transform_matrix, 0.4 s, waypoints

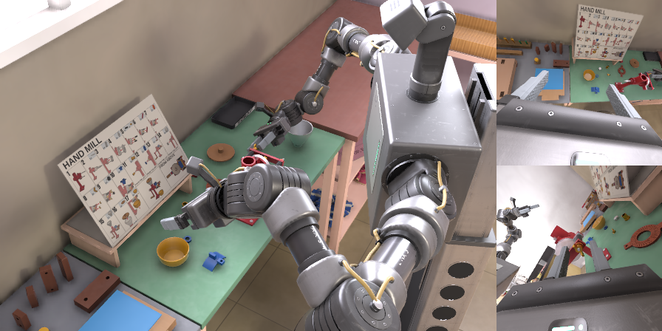R 427 -284 829, 43 90 0, 68 -32 -66, 39. L 511 272 1116, 60 -45 -66, -60 -80 0, 110. Base. Camera 318 1047 1908, 8 -75 -65, -99 -10 0
right matrix: 0.599 0.677 0.428 0.427 -0.281 -0.323 0.904 -0.284 0.750 -0.661 -0.003 0.829; gripper: 0.039
left matrix: 0.523 -0.604 0.602 0.511 -0.398 -0.797 -0.454 0.272 0.754 -0.002 -0.657 1.116; gripper: 0.110
base: 0.000 0.000 0.000

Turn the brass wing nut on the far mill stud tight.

right matrix: 0.594 0.682 0.427 0.427 -0.280 -0.322 0.904 -0.284 0.754 -0.656 0.000 0.828; gripper: 0.007
